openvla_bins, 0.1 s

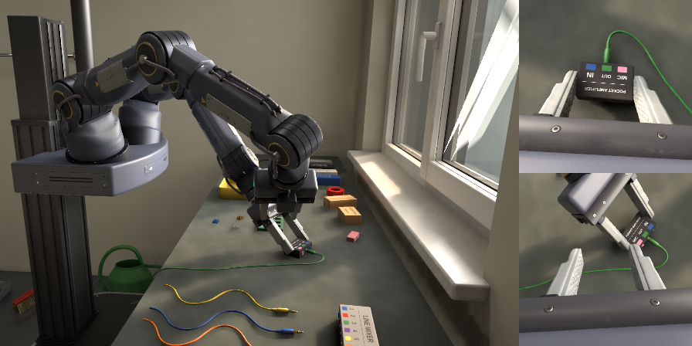R 39 81 808, -7 58 81, 100 0 9, 50. L 81 157 903, 57 80 -21, -56 19 -81, 59. Camera 391, 2 -97 -24

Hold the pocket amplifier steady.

128 128 128 128 128 128 116 128 128 128 128 128 128 178
